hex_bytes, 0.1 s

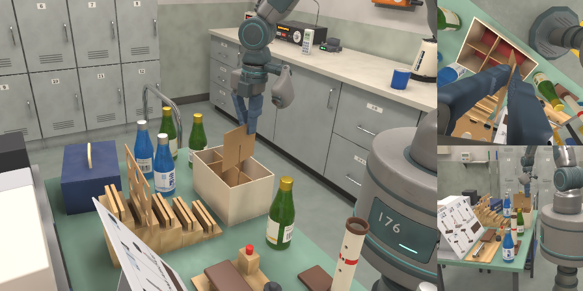R 96 393 856, 0 100 0, 75 0 -67, 2. Base. Camera 628, 1 46 89, 100 -3 0

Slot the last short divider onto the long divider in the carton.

803803850800800800FFF800800800
